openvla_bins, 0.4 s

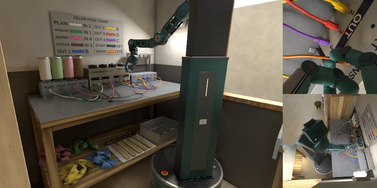R -108 -198 1419, -33 82 47, -56 -56 61, 15, tips 0 29 106, 7 4 149, -8 5 149. Base. Camera 298, 1 -97 -25

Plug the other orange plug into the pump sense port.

140 134 115 127 128 129 37 128 128 128 128 128 128 128 128 128 129 128 128
